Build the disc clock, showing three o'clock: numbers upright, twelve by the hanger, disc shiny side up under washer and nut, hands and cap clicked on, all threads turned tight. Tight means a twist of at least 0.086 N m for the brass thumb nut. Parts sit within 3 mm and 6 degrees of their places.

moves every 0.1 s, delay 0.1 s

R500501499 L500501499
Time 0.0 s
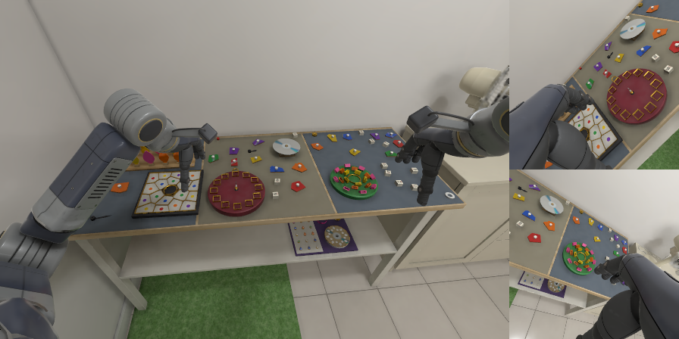C542 R578582335500600500514500599096t515488623i521606624m504606625r487607622l472604602e622574263 L462599359500600500486500401096t515512623i521394624m504394625r487393622l472396602e405594298

B504498505
B514491516
R500501500 L500501500 B527483532
B538477544
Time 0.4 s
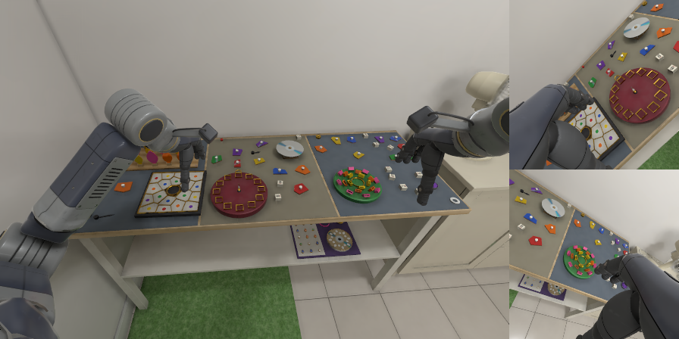C542 R578581336500600500514500599096t515488623i521606624m504606625r487607622l472604602e622574262 L463598359500600500486500401096t515512623i521394624m504394625r487393622l472396602e406595300

B544474552
B546474553
B542476549
B534480540
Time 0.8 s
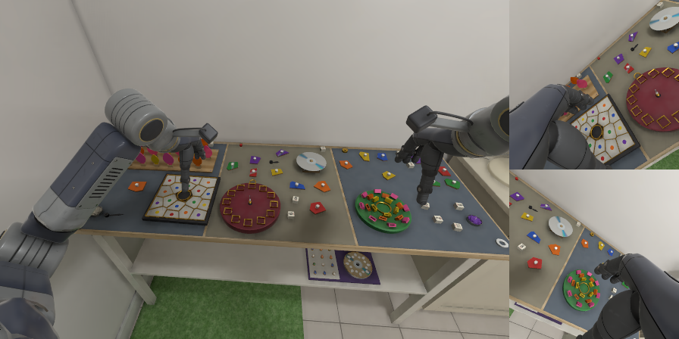C542 R578583335500600499514501599096t515488623i521606624m504606625r487607622l472604602e619574258 L462599359500600500486499401096t515512623i521394624m504394625r487393622l472396602e404594297

B522487527
R497498495 B510494512
B507494510
B514485521
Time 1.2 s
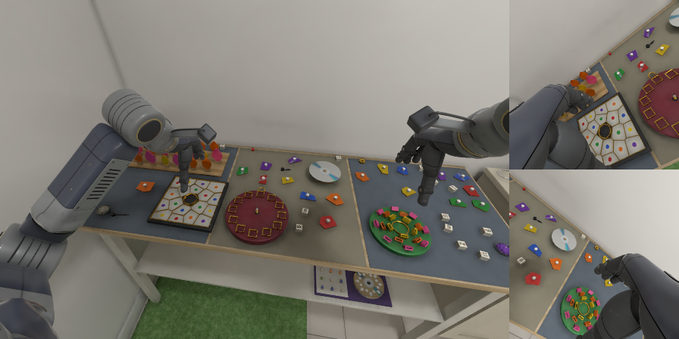C542 R577582334500600499514501599096t515488623i521606624m504606625r487607622l472604602e621574261 L462599358500600500486500401096t515512623i521394624m504394625r487393622l472396602e404594297

B525473537
B534465547
B539461552
B539462551
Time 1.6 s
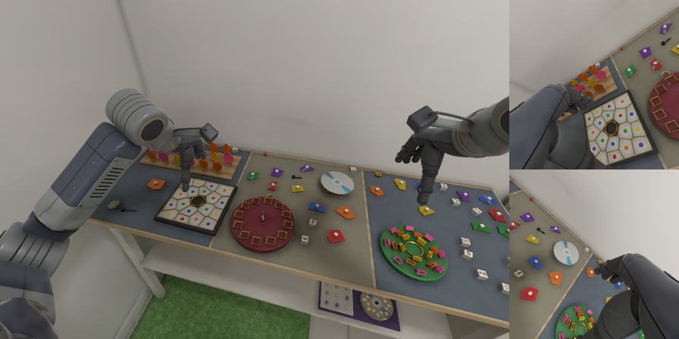C542 R578582336500600500514500599096t515488623i521606624m504606625r487607622l472604602e620574259 L463599359500600500486500401096t515512623i521394624m504394625r487393622l472396602e405594300

B533467545
B523476534
B512488519
hold
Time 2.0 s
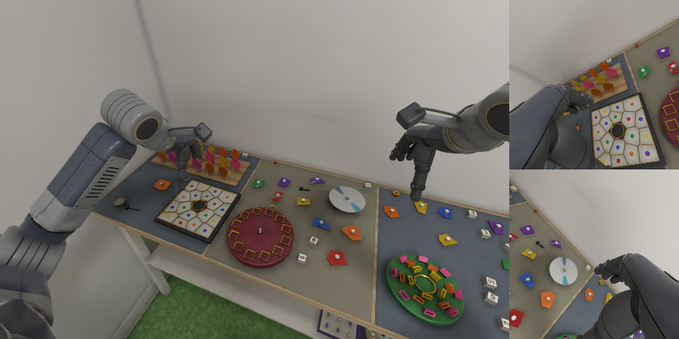C541 R574582338499600500514500599096t515488623i521606624m504606625r487607622l472604602e615572267 L458598361500600500486500401096t515512623i521394624m504394625r487393622l472396602e399595300

hold
hold
hold
hold
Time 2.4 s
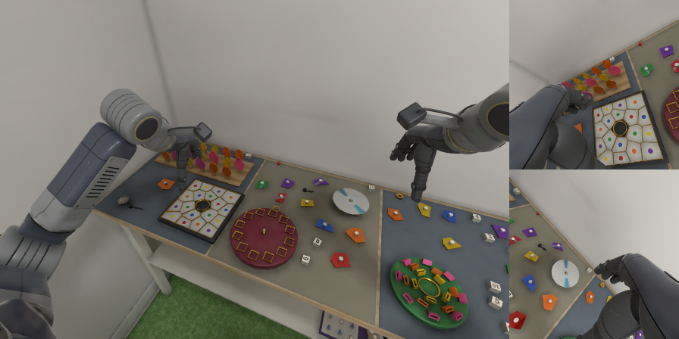C541 R575581338500600500514500599096t515488623i521606624m504606625r487607622l472604602e618573270 L460598361500600500486500401096t515512623i521394624m504394625r487393622l472396602e402595302

hold
hold
hold
hold
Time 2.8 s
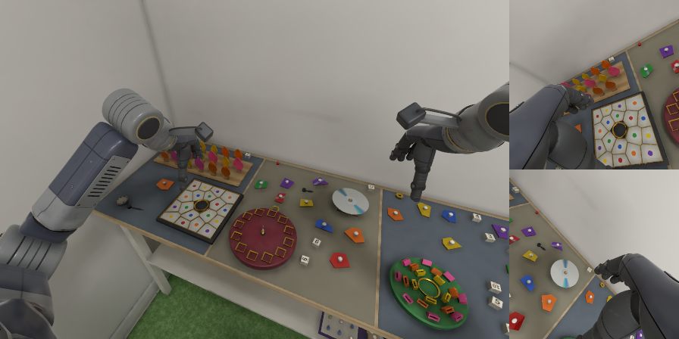C541 R575582338500600500514500599096t515488623i521606624m504606625r487607622l472604602e618573269 L460598361500600500486500401096t515512623i521394624m504394625r487393622l472396602e402595301

hold
Rt500499500i500502500
Rt500493497i500508496m500504498r500502499
Rt500485492i500512493m500513492r500509495l500505497
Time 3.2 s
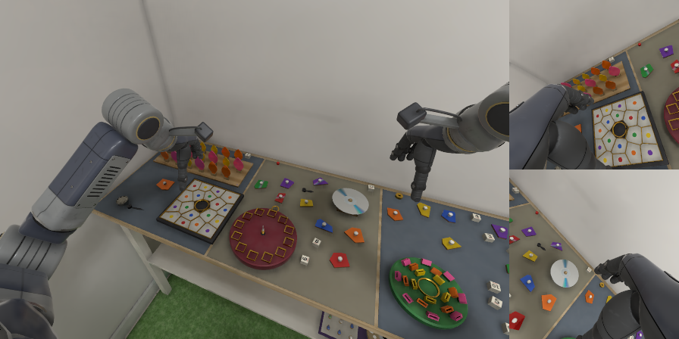C541 R575582338500600500514500599096t515488623i521606624m504606625r487607622l472604602e618573269 L460598362500600500486500401096t515512623i521394624m504394625r487393622l472396602e402595301

Rt501480488i500520487m500516489r500517490l499509494
Rt499483487i500519485m500516488r500518487l498516486
Rt499490490i500513489m500511491r500511491l498516484
Rt500495494i500506493m500508493r500507493
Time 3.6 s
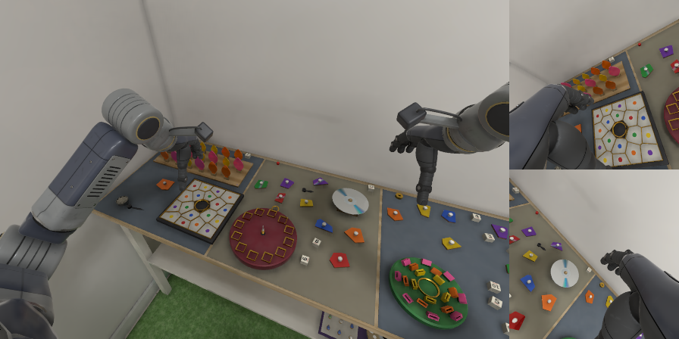C541 R575582338500600500514500599096t515466610i521626611m504624613r487624610l471615594e618573269 L460598361500600500486500401096t515512623i521394624m504394625r487393622l472396602e402595301

Rr500505495
hold
R499504504t500505505i500495504m500496504r500496504l501496505
R499508507500499500500i500496504r500496504
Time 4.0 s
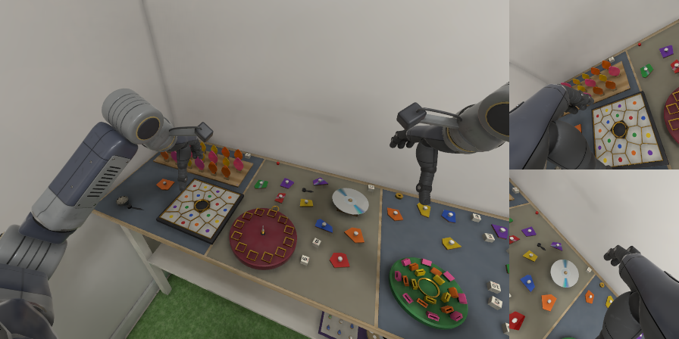C541 R575582338500600500514500599096t515463606i521629607m504630608r487630605l470622587e618573269 L460598361500600500486500401096t515512623i521394624m504394625r487393622l472396602e402595301

R500517514500498500500i500496504m500496504r500496504
R501529523500497500500t500503503i500496504m500495504r500495504
R502540531501495500500t500503502i500495504m500495504r500495504
R503548536501494500500t500503502e496526494
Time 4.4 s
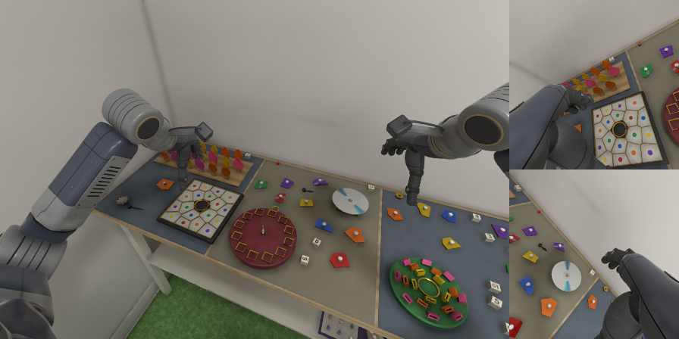C541 R576591345500600500510500599096t515469612i521623613m504624614r487624611l472616593e617577270 L460598362500600500486500401096t515512623i521394624m504394625r487393622l472396602e402595301

R503552539501494500500t500503502e495525495
R503553539501495500500t500502501i500497501e493524498
R503553539502495500500t500509504i500493503m500497501e491523500
R503553539502494500500t500501500i500499500m500499500
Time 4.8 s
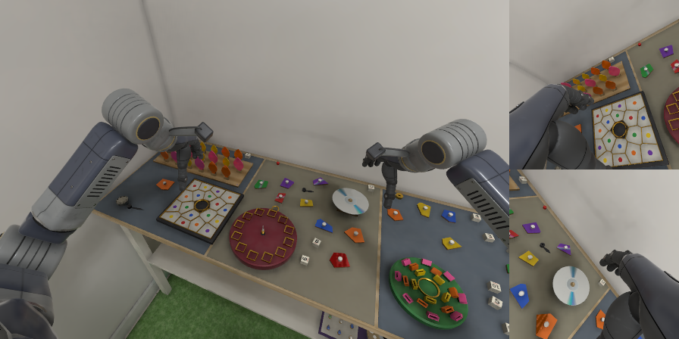C541 R577613361500600501501499600096t515473614i521619615m504621616r487621613l472616593e612587272 L460598361500600500486500401096t515512623i521394624m504394625r487393622l472396602e402595301

R503553539502494500500i500502499
R503553539502494499500m500501500
R503551537501495499500m500501500
R503546532501496500500i500501500e486508511
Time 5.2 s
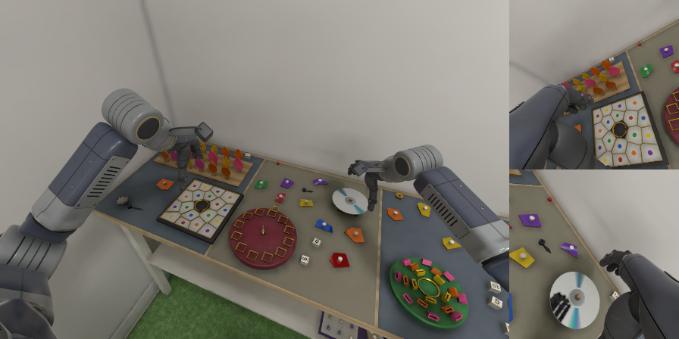C541 R579635377500600502492498600096t515474615i521619615m504620616r487621613l472616593e605595278 L460598361500600500486500401096t515512623i521394624m504394625r487393622l472396602e402595301

R502535524502497500500e490505507
R501523515502498500500
R501513508501499500500
R500506504
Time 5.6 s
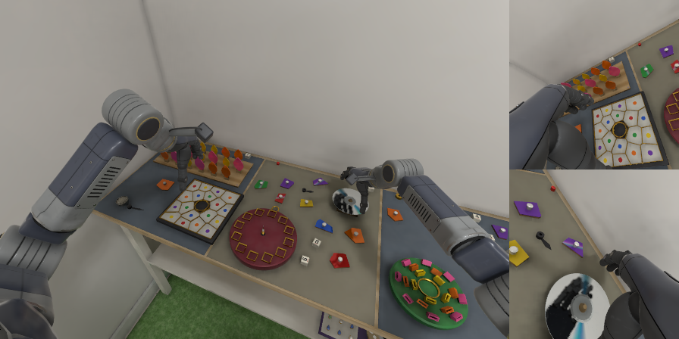C541 R580649385500600503488497599096t515474615i521620615m504620616r487621613l472616593e597598283 L460598361500600500486500401096t515512623i521394624m504394625r487393622l472396602e402595301

hold
hold
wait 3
R499502503
R498502504
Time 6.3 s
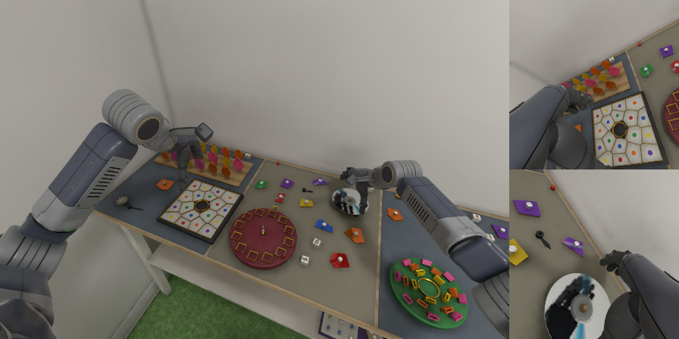C541 R580649386500600504488496599096t515474615i521620615m504620616r487621613l472616593e597598284 L460598361500600500486500401096t515512623i521394624m504394625r487393622l472396602e402595301

R498502503
hold
hold
R500505501
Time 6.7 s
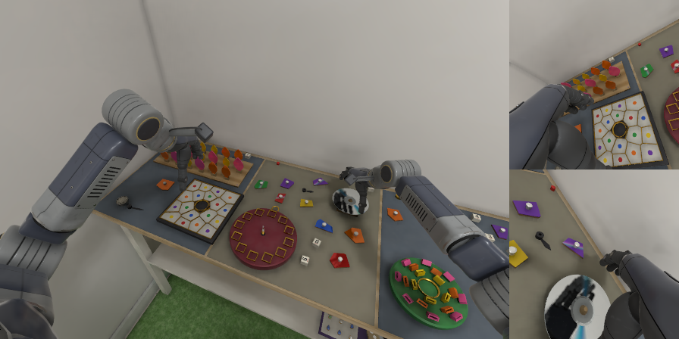C541 R580649387500600504488496599096t515474615i521620615m504620616r487621613l472616593e596598285 L460598361500600500486500401096t515512623i521394624m504394625r487393622l472396602e402595301

R500510501
R501515502
R500517502
R500517502
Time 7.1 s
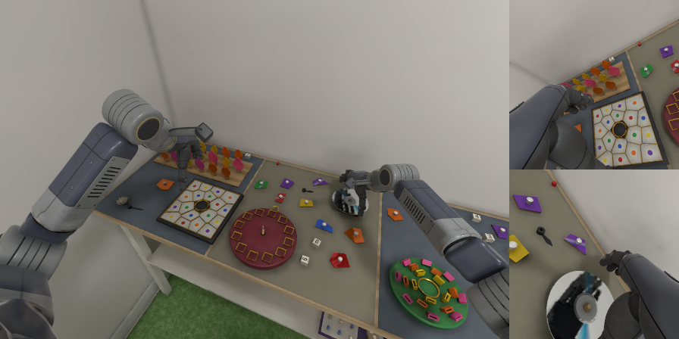C541 R580653387500600504488496599096t515474615i521620615m504620616r487621613l472616593e596599284 L460598361500600500486500401096t515512623i521394624m504394625r487393622l472396602e402595301

R500515501t500502502i500496503m500496503r500496503l500496504
R499511501t500505503i500495503r500495503l500495504
R499508502i500495504m500495504r500495503l500495504
Rt500503502i500495503m500495503r500495503
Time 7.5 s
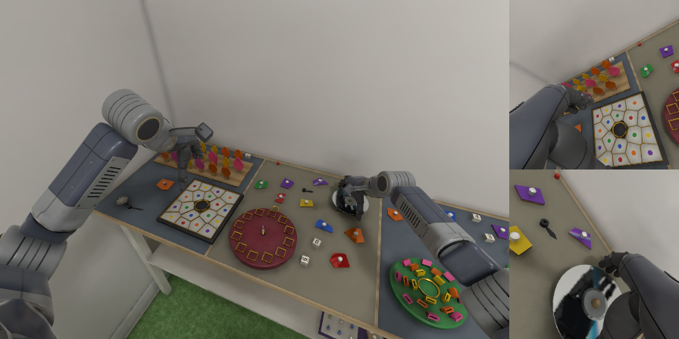C541 R580658386500600504488496599096t515477617i521616618m504617619r488617615l472610598e594601284 L460598361500600500486500401096t515512623i521394624m504394625r487393622l472396602e402595301

R499503503i500496503m500496503r500496503
Rt500501501
Ri500499500m500500499r500495503l500498502
Rt500504501i500497500m500499499
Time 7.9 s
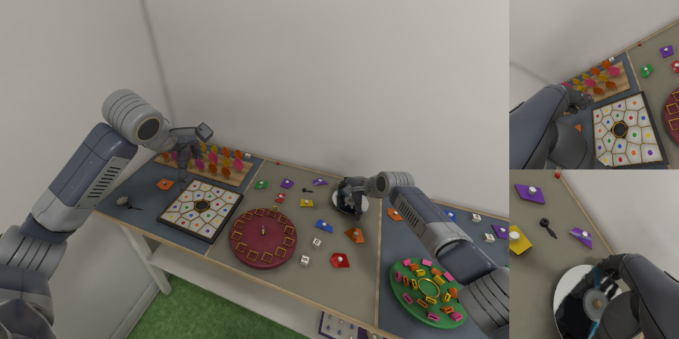C541 R580659387500600504488496599096t515479618i521613620m504613622r488613618l472608600e593601285 L460598361500600500486500401096t515512623i521394624m504394625r487393622l472396602e402595301

R499502502t500505502i500497501
Ri500495503m500497502r500497502l500498501
Rt500504502
Rt500504501
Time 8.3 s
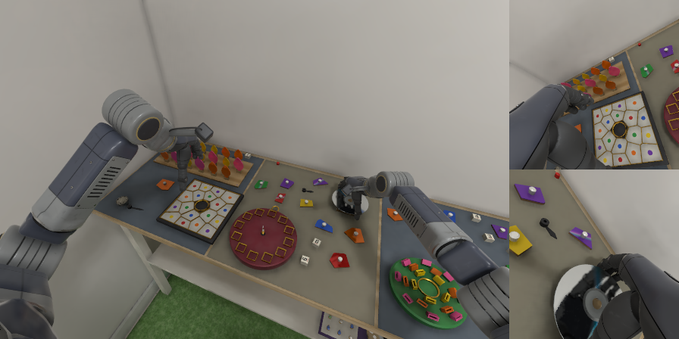C541 R580659387500600504488496599096t515481619i521613621m504612622r488609621l472605602e593601285 L460598361500600500486500401096t515512623i521394624m504394625r487393622l472396602e402595301

Rm500499500r500498501
hold
R500502502
R500500502
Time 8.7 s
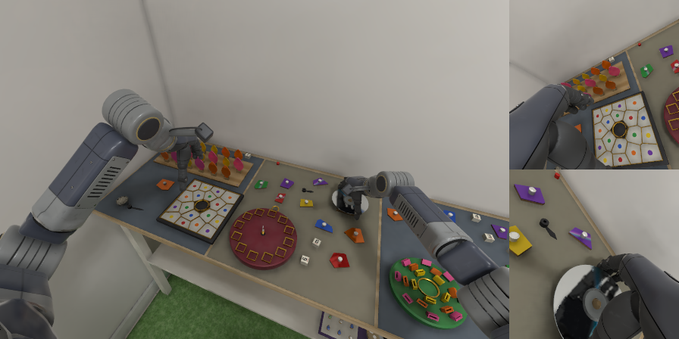C541 R580659387500600504488496599096t516482619i521613621m504611622r487608622l472604602e593601285 L460598361500600500486500401096t515512623i521394624m504394625r487393622l472396602e402595301

R499497502
R496493501
R491490499500499500500
R478490493499497500500e511500490
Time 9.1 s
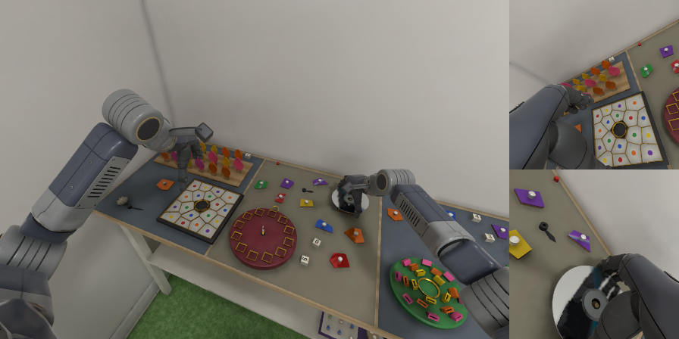C541 R579656387500600504488496599096t516482619i521612621m504612622r487608622l472604602e594601285 L460598361500600500486500401096t515512623i521394624m504394625r487393622l472396602e402595301

R465491486499496500500t498503501m500498501e511503488
R452493481500496500500e508507487
R442495478500495500500e504509489
R437496476499494500500e499510493
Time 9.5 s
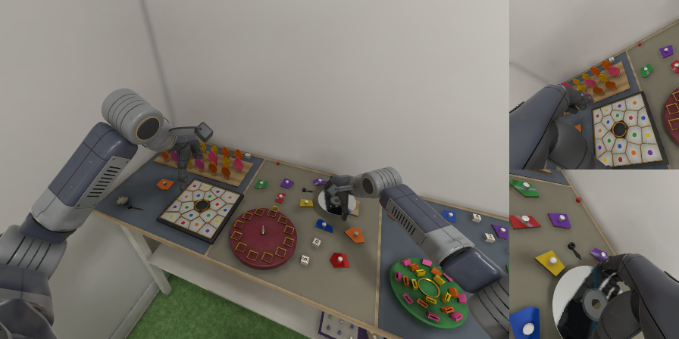C541 R562652380499600504482496598096t515482619i521612621m504612623r487608622l472604602e596602282 L460598361500600500486500401096t515512623i521394624m504394625r487393622l472396602e402595301

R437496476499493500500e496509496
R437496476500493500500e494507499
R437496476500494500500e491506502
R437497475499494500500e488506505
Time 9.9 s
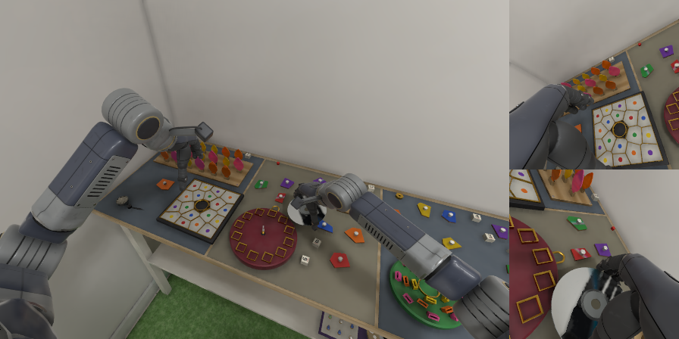C541 R535649368499600504472496596096t515482619i521612621m504612623r487608622l472604602e592605283 L460598361500600500486500401096t515512623i521394624m504394625r487393622l472396602e402595301

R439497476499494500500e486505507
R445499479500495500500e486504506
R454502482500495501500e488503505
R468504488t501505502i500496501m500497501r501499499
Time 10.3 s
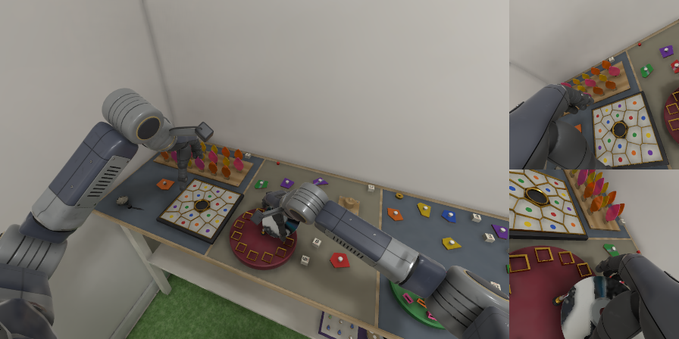C541 R511647358499600504465496594096t514484620i521608623m504610623r487608622l472604602e584607288 L460598361500600500486500401096t515512623i521394624m504394625r487393622l472396602e402595301

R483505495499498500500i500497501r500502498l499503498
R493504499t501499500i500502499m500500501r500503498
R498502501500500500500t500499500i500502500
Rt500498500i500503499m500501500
